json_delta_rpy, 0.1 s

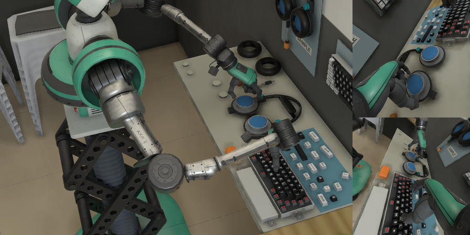R 446 -367 85, 1 0 -100, 34 94 0, 71, tips 15 4 124, 24 90 125, 6 90 125, -10 40 66, -21 39 59. L 485 -37 46, -1 0 -100, -82 57 1, 41, tips 15 -8 117, 15 -85 118, 6 -44 74, -10 -40 66, -21 -39 59. Base. Camera -58 -1369 1249, 16 73 -66, 95 -29 -9

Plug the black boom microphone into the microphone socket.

{"right": {"grip": 0.75}, "left": {"position": {"x": 4.4, "y": 2.8, "z": 7.0}, "rotation": {"roll": 0.0, "pitch": 0.0, "yaw": -3.0}, "grip": 0.33, "thumb": {"thumb_x": 1.0, "thumb_y": -7.0, "thumb_z": -7.1}, "index": {"index_x": 1.0, "index_y": 5.0, "index_z": -6.0}}}
